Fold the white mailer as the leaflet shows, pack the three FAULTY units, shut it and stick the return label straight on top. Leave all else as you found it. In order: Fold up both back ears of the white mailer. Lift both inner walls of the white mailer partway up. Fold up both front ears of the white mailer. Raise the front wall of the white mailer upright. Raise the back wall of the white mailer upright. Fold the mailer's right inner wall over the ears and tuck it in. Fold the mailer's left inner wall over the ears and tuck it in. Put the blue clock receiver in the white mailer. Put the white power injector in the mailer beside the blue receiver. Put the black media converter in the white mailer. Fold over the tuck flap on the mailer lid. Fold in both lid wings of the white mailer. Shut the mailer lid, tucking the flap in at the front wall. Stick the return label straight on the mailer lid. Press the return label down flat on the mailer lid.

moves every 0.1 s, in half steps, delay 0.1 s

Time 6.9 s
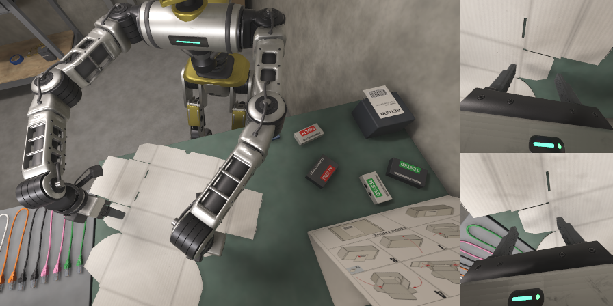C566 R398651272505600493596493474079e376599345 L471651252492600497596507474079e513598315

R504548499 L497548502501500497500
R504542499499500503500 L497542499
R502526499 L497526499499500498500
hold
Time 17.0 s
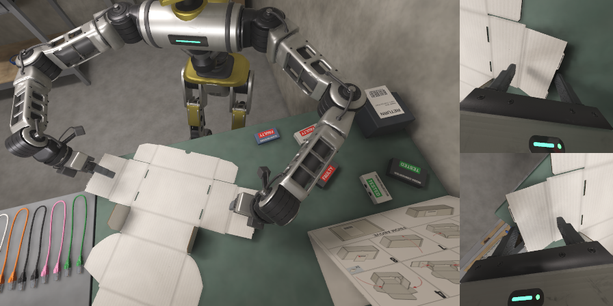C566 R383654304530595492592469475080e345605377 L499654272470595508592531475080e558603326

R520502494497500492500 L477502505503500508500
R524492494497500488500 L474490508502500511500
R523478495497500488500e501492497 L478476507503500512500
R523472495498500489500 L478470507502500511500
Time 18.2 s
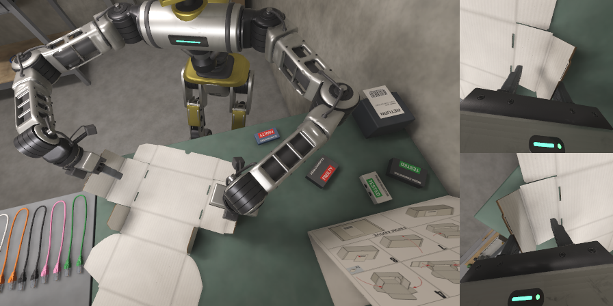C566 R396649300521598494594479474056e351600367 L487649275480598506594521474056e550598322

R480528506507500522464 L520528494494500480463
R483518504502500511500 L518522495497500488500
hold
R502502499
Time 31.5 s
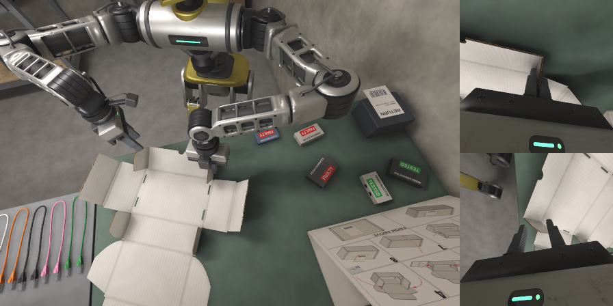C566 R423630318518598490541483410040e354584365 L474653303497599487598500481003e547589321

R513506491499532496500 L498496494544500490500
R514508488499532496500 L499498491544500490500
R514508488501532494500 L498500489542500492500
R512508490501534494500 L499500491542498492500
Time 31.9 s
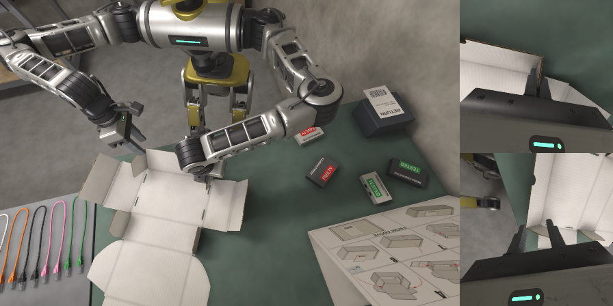C566 R426631316518597486518482403040e356583364 L474652301504598518598500480003e540591318

R512508490499534496500 L499502491544500490500
R513508491499532496500 L499504491544500490500
R515508490499532496500 L498506489542500492500
R512512490499530496500 L499506491539500491500
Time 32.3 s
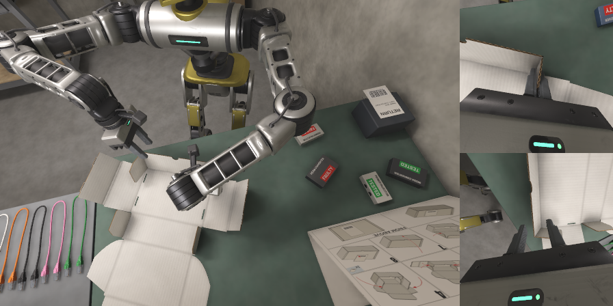C566 R428633314518597481493482402040e357582362 L473651299509587548598500481003e528596316

R511528488499520496500 L499508496524500494500
R511546488501508497497
R510554489
R508556487500498500494e510516486
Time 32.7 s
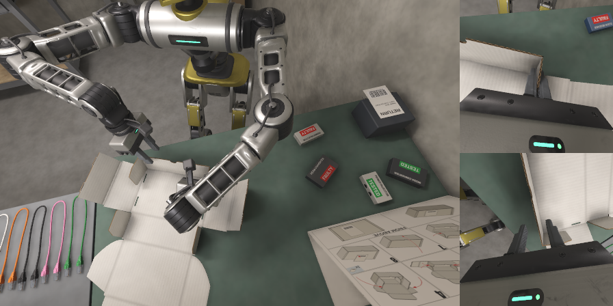C566 R431640311517596479481483403037e359585360 L473651298511579560598500481003e518600315

R508556487e512518485
R510552489500500500492
R506534494
R502512496500500500476
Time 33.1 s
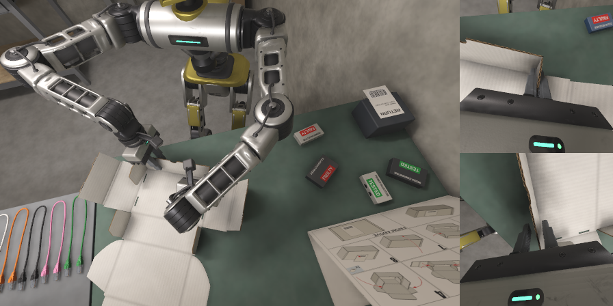C566 R433651309517596480481483403024e361589357 L473651298511579560598500481003e518600315

hold
R501500502500500500500
hold
L500508500497500499524
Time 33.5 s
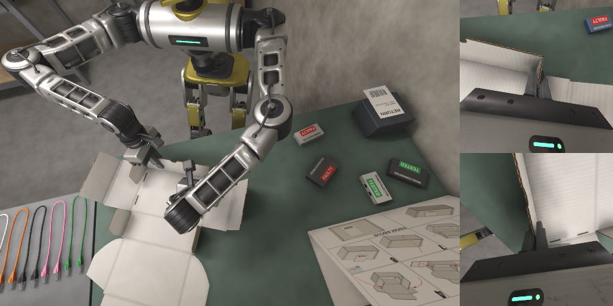C566 R433652308517596478480481404003e362590356 L473651298512578561598500481003e517600315

hold
L502504499
hold
hold
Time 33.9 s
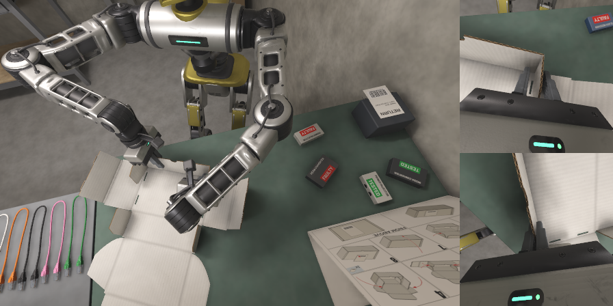C566 R433652309517596479481482404003e362590356 L473652298512578561598500481027e517601315

hold
R500502500503498501500 L495462477489500502500
R500502500504498499500 L492426455478498503503
R500502500506500498500 L488418446471486500500
R500502500507500500500 L488436448472474497508
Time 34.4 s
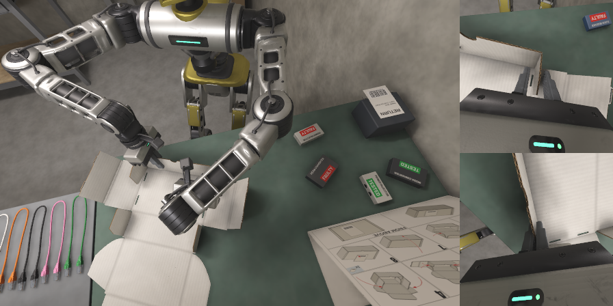C566 R433652309518596479481483403003e362590356 L472644293511583555598500481030e517596315

L490454452474464493500
R499502498504500499500 L492468458475458490510
R499502498506500498500 L492478462475456490500e506468506
R499502498507500500500 L492480462475456490510
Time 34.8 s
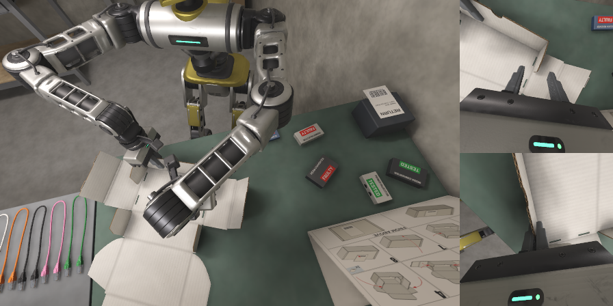C566 R433652308518597482481486403003e362590356 L470634283504592539600493506048e515588316

L492478462477456491500
R499504498504500499500 L493478464477456491510
R499504498504500499500 L495482463476454492500
R499504498507500500500 L495488463478454493508
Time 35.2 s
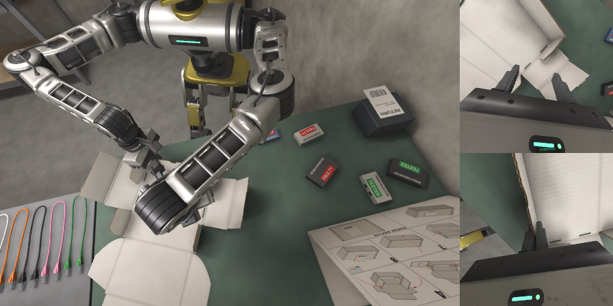C566 R433652308519597485481489402003e362590355 L469629275500597522591491540068e515582317

L494498461480454494500
R499504498504500499500 L492508462481454496507
R499504498504500499500 L494518461484452498500
R499506498507500500500 L494528461487450502505
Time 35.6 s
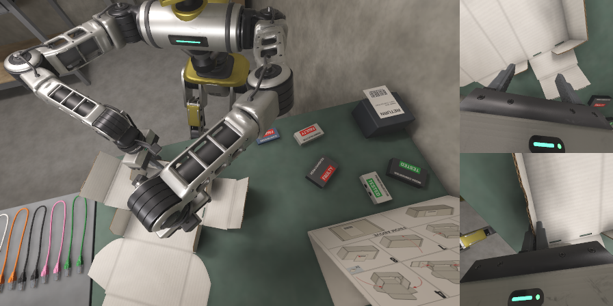C566 R433652308519597488481492402003e363591355 L467628267500600507572495569083e514580318

L492536462488450503500
R499506498504500499500 L492538462488452503504
R499506498504500499500 L492546462488452503500
R499506498507500500500 L494558466487454502505
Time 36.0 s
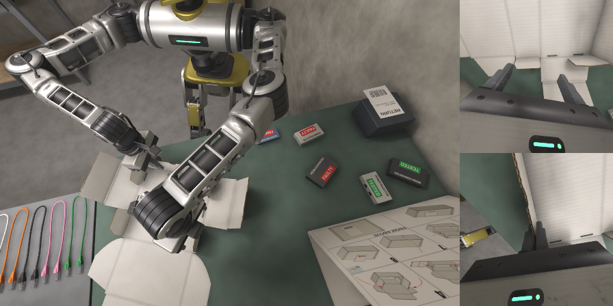C566 R433652308520598491481495402003e363591354 L466635259498600497542504591092e511584317

L496580476491468501500
R499506498504500499500 L497590488496486501500
L499562496498496501500
L499522498
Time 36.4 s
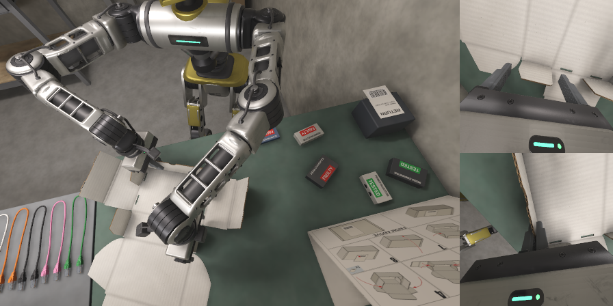C566 R433652308520598494481498402003e364591354 L465650254498600490519510598097e510591316

hold
hold
L500496500500500500469
L503494501
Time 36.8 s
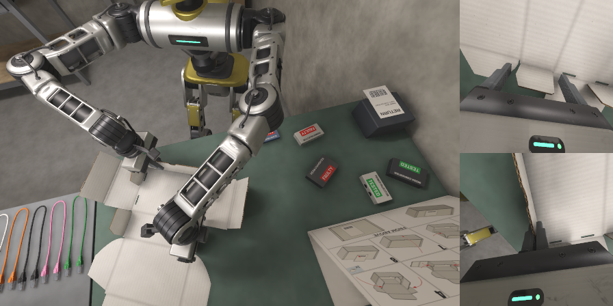C566 R433652308520598494481498402003e364591354 L465653254498599490519510598097e510593316

hold
L503500501500502500500
L502494503488502500500
L503488508474500505493
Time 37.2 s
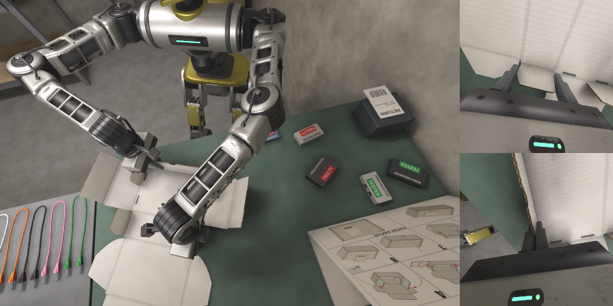C566 R433652308520598494481498402003e364591354 L465652254498599489519512598070e511592316

L504486509466500506504e574454507
L505488511462502508500e567454511
L503490512462502508500
L504490517467502507500
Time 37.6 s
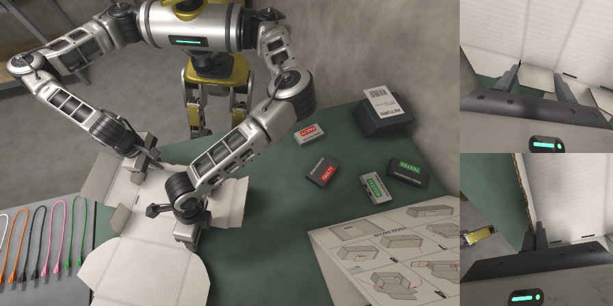C566 R433652308521598494481498402003e364591354 L466650256493593463517537591070e525584317

L504490521491502501500
L503490527520502494510
L502488529538502492503
L502484529541502493500
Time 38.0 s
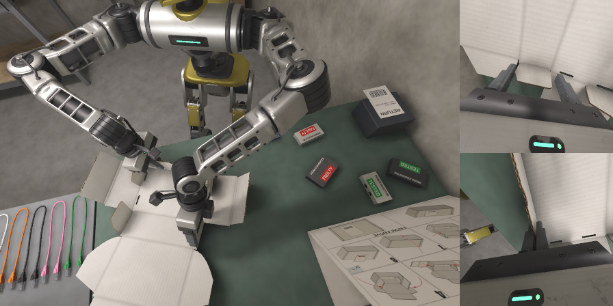C566 R433652308521598495483499402003e364592354 L467647260493592462517538591080e530579319

L502484532539502494507
L501482531538502492511
L501480531534502494500
L501482531530502495500
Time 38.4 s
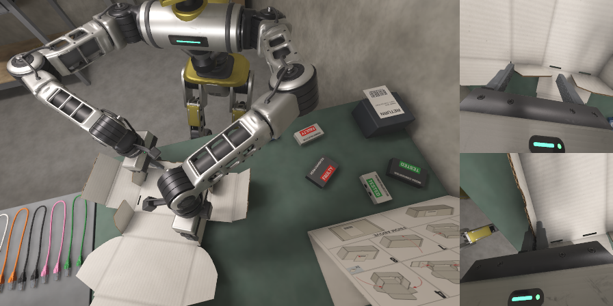C566 R433652308521598496483499401003e364592354 L468643265498599488519513597087e525580318

L502488532523502495500
L504492531515500497496
L504494531511500498500
L503498534
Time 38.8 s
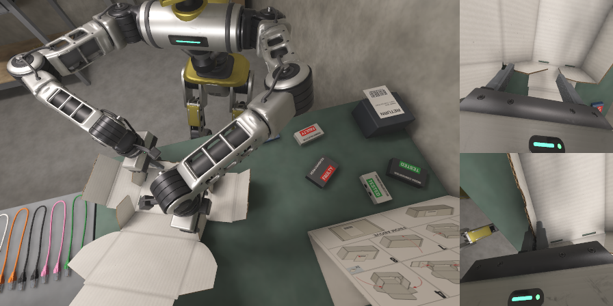C566 R433652308521598496483499401003e364592354 L469640271500600499519501598087e523580318

L503504534
L503510534504502502500
L506516534503502501500
L506520534503500501487
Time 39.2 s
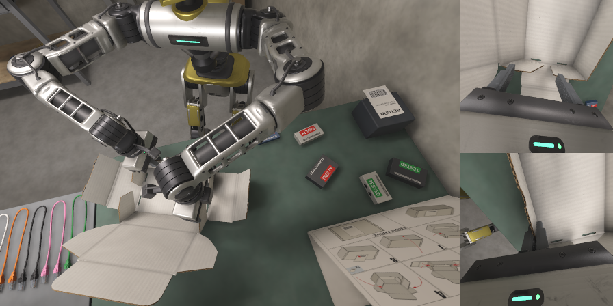C566 R433652308521598496483499401003e364592354 L470639277500600498519502598083e528578319

L503522527
L502522518e502500499
hold
hold
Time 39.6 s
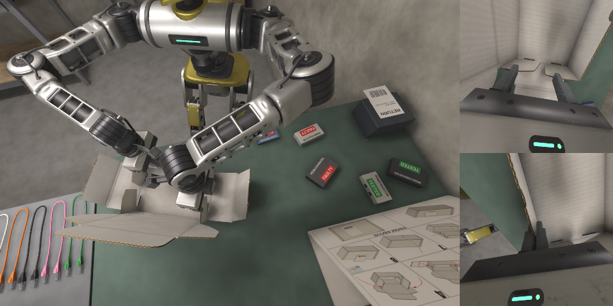C566 R433652308521598495483499401003e364592354 L470640281499600497519503598071e532576320

hold
L504518509506498498500
L509518518506494498497
L513518520506490498500
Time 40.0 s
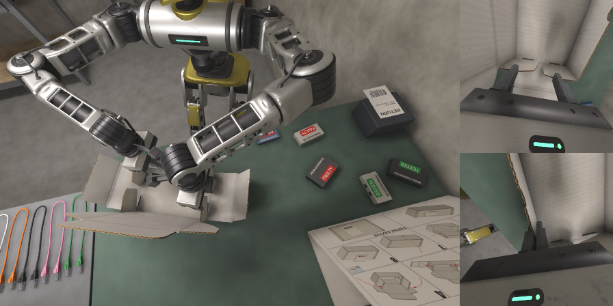C566 R433652308521598495483499401003e364591354 L471640282499600497518503598071e532576320

R498506494500504500521 L511514517506490498500
L506510513
hold
L501512504
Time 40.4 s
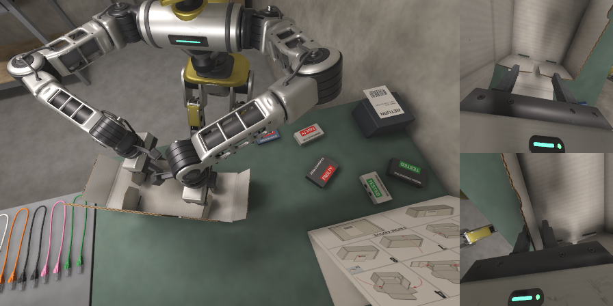C566 R433652308521598496482499402024e364592354 L473640285500600499512501599067e535575321

R499492498
R492452503500496500500
R480408506500488500504
R463396505494476499500
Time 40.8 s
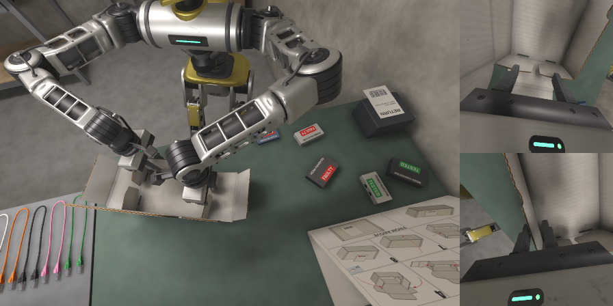C566 R432646308521598496484499401028e364590354 L473640285500600499512501599067e535575321

R448412501491464497505
R437438498490456495500
R430458495487452494505
R429468494487450494500
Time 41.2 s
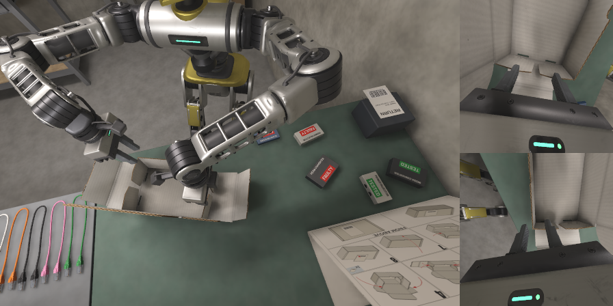C566 R420629309525597495511492401038e357585361 L473640285500600499512501599067e535575321

R429470494487450494505
R431472493486452493500
R431476493486452493504
R436488489484452494500e484506523
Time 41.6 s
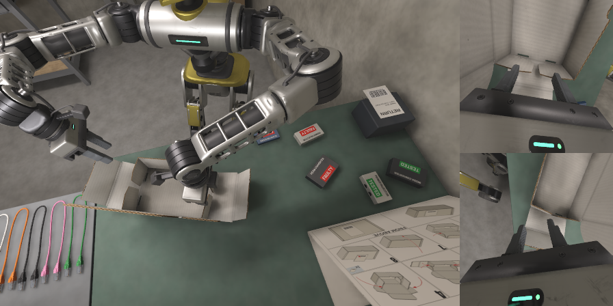C566 R405622307532595495544480412047e351588369 L473640285500600499512501599067e535575321

R440504484482452495504
R445522481480452494500
R446536480478452493500
R450540478477454494500
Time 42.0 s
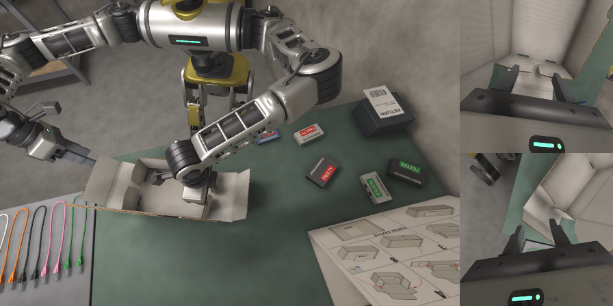C566 R392624304538592494570467436051e348591373 L473640285500600499512501599067e535575321

R451542477477454494505
R451544477477454494500
R453548478478456493500
R464564481481460493500
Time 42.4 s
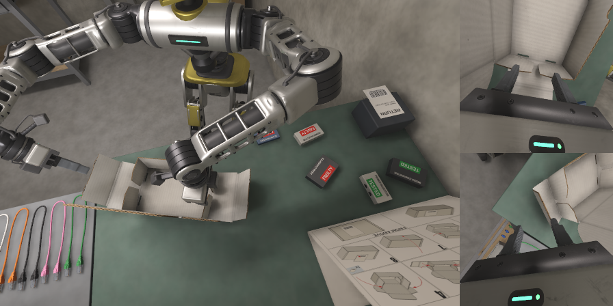C566 R381633300546589493584455469057e347597374 L473640285500600499512501599067e535575321

R481572482484468494504
R511536488491482497500
R541490490496494498500
R561472491498500497500
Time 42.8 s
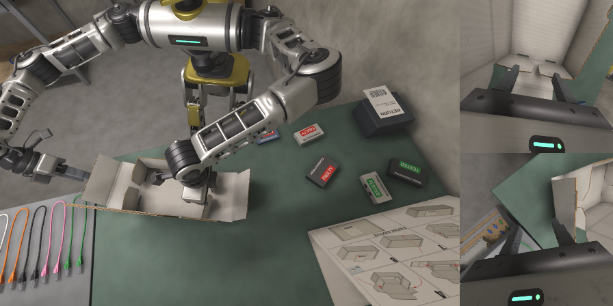C566 R380643297551586494585449490061e348603372 L473640285500600499512501599067e535575321

R568484491499500491503e507492488
R568500491500500488500e508502487
R570512490499500491505
R568522491
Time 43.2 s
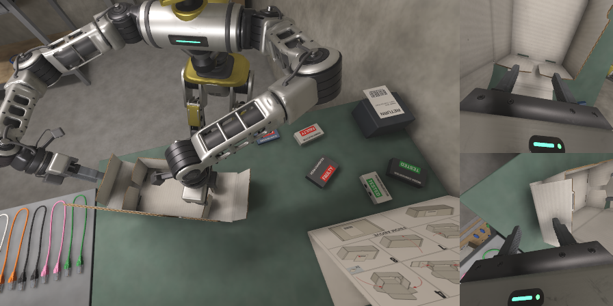C566 R394640295556583493582444490068e349602369 L473640285500600499512501599067e535576321

R562526493501500497506
R553514494
R543496493500500500495
R539486494501500504500
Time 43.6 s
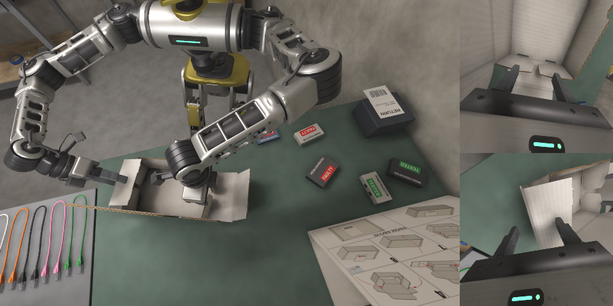C566 R407643293557582493581442490074e352605366 L473640285500600499512501599067e535576321

R537484495502500506492
R537484495501500509500
R537486495502500513500
R537490495501498516500
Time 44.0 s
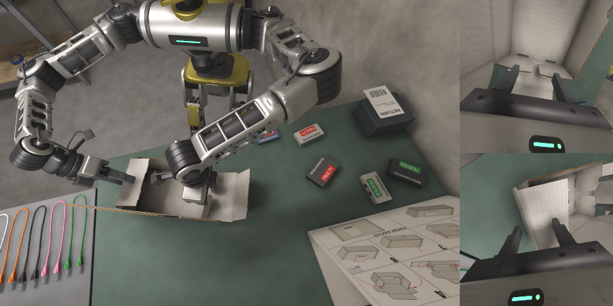C566 R415639292553585493584447490062e355602362 L473640285500600499512501599067e535576321

R536496496502500518500
R524506496505500526500
R512514497505500533497e535468470 L499514503502500499497
R503518498505500537500
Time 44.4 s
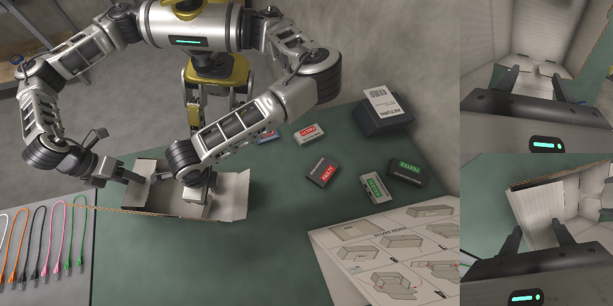C566 R421639292538592496592461489062e361598356 L473640285500600499512501599067e535576321

R501520497503500538500 L499514503503500501496
R497526495498500537500
R494532494491502534495
R492534491484502530500
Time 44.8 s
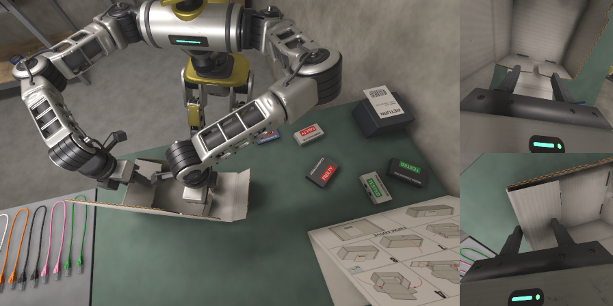C566 R421644291512599496599488489055e369592350 L473641285500600500512501599063e535576321

R490534488476502523491 L499512503502500499496
R486532483471502514500
R485532481467500507490 L498512501
R485534481463500505500
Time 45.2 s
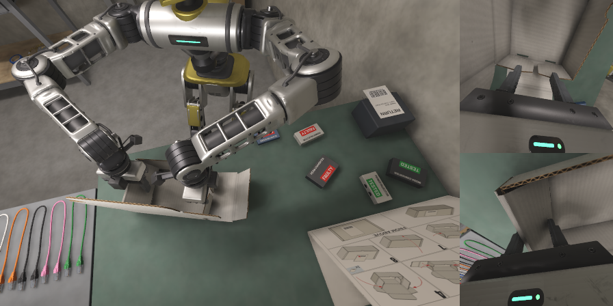C566 R418650288497597477599500488037e369592350 L473641285500600499512501599059e535576321

R487536484464500504494 L498512501502500499496
R486522490478500503500
R483506497493500500470
L501512502
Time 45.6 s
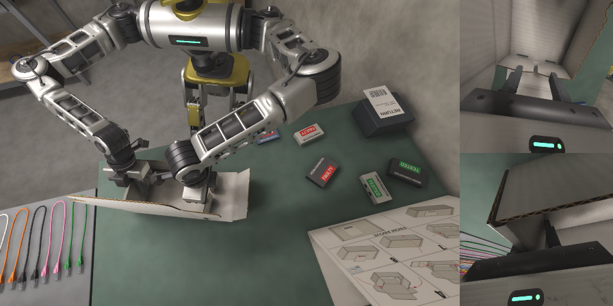C566 R416655286496591458599500489025e364595354 L473641285500600499512501599054e535576321

R493502500
hold
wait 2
R502512499500500500507
R502522499
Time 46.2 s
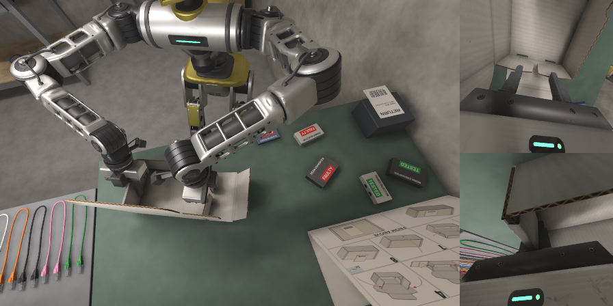C566 R414655286495591458599500488009e362595355 L473641285500600499512501599054e535576321

R502532499
R500536500
R500534500
R500534500501502502510
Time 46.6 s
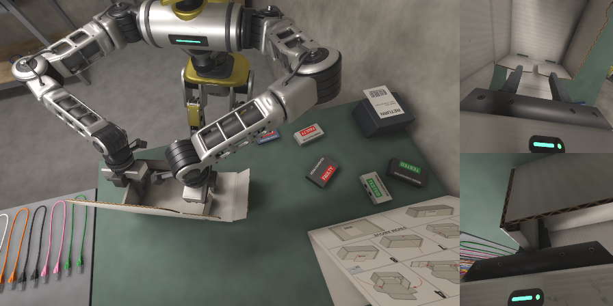C566 R414656286495590458599500489010e362596355 L473641285500600499512501599054e535576321

R497536499501500509507
R492540498500500514500
R492540498499502513500
hold
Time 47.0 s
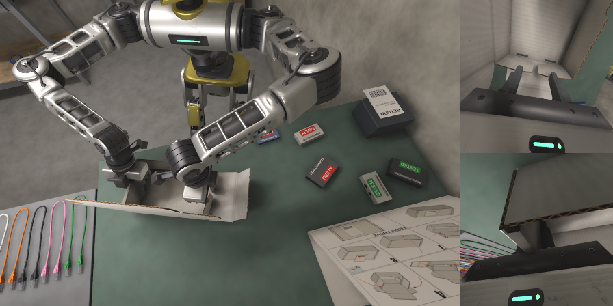C566 R414657286492591460599504489017e364595354 L473641285500600499511501599054e535576321

L498512501503502501500
R498538497
hold
hold
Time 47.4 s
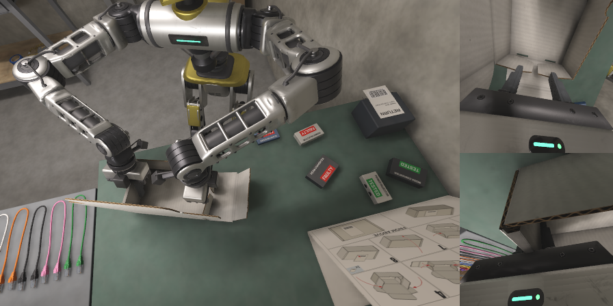C566 R414657287490591460599506489017e364595353 L473641285500600499512501599054e535576321

R499530496494502499500 L516470506502512503500
R502522496495502496493 L535432513502526506506
R502514496494502494500 L544424509499538513500
R502508496494502494489 L546444508498546516500
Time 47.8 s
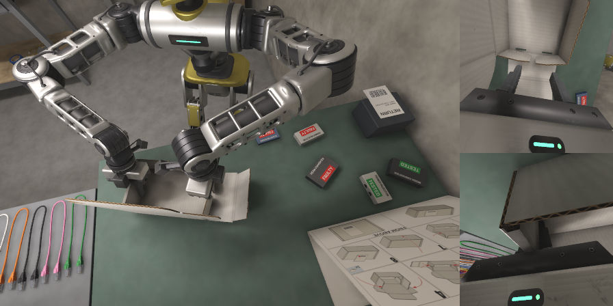C566 R414657286494592460599502489011e363595354 L478632287496600499524502597060e540574323

L547460505498550518500
R499508496 L547466505495550518500
L546480501495550518500e558514527
L546496497492550517500
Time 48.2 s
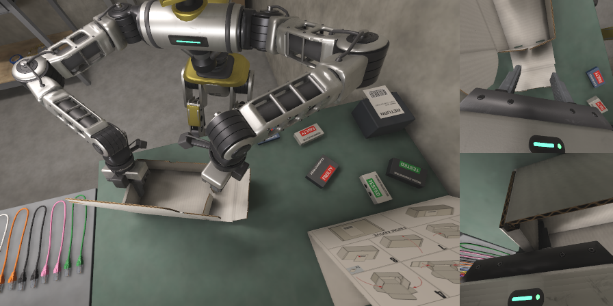C566 R415657286495592460599500489009e363596354 L488623289483599500556510582060e555575329

L544514490489550517500
L543530486487548516500
L542540484485548517500
L544542483485548517500
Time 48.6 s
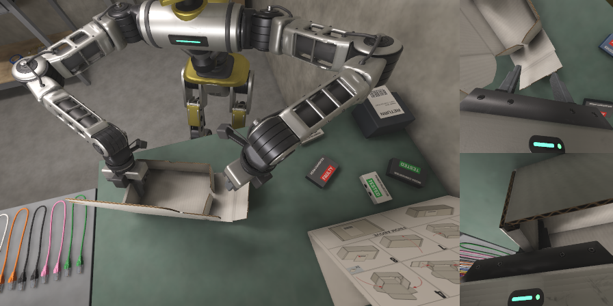C566 R415657286495592460599500489009e363595354 L497626287471596500579525555060e566581334

L543544482484548515500
L543544482482548516500
L544544483482548516500
L542546484485548517500
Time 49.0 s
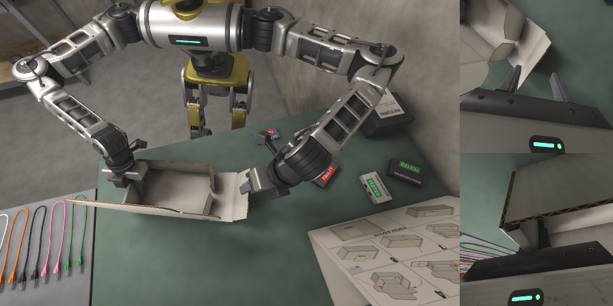C566 R415657286495592460599500489009e363595354 L507635283459591501589540521060e573590338

L533562485485542514500
L521572489489534512500e504526502
R499508496 L495536496493520507500e498510497
L468486502e493494493
